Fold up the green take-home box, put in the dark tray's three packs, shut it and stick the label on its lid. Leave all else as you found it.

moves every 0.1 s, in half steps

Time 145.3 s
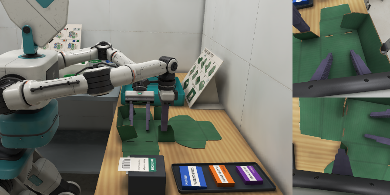C519 R521628514500600499494501600000e465564466 L497638533502579438400500497056e447570630

R500550563
R500562546
R503544525
R503510508502502500500
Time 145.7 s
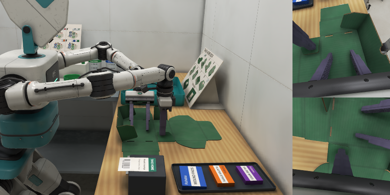C519 R521638525500600500495500600000e465570474 L497638533502579439400500497056e447570630

R504460499500512500500
R505422493500524500500
R502426488500538500500
R500452482500552500500
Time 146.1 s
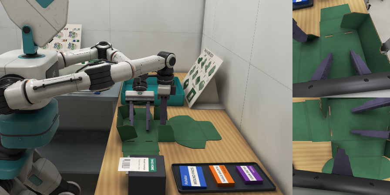C519 R521625523501600500512500599000e464563474 L497638533502579439400500497056e447570630

R501472478500560500500
R501484478500562502500e492480483
R501490478502564502500
R501490480502566500540
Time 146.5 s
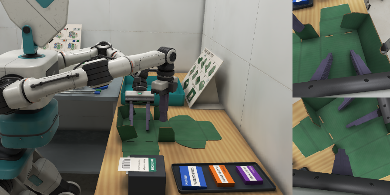C519 R520620518500600500561500579000e463559471 L497638533502579439400500497056e447570630

R498494484500566500540
R500496486500566500540
R499500490500566502540
R501504492500566502540
